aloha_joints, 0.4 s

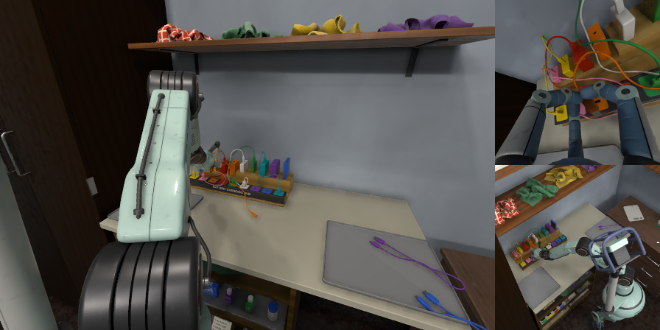R joints -31 48 84 -121 21 -70, 690 345 129, 81 16 -56, -44 -47 -77, 2, tips 0 1 133, 14 6 133, -11 1 132. Torso joints 309. Base. Camera -150 -185 551, 85 35 -40, 38 -93 0
[-0.546, 0.835, 1.470, -2.119, 0.365, -1.213, 0.01, 0.000, 0.001, 0.133, 0.014, 0.006, 0.133, -0.011, 0.001, 0.132, 0.309, 0.000, 0.000, 0.000]

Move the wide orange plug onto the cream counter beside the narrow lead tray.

[-0.582, 0.698, 1.657, -2.137, 0.367, -1.196, 0.00, 0.000, 0.004, 0.130, 0.005, 0.003, 0.129, -0.005, 0.002, 0.129, 0.309, 0.000, 0.000, 0.000]
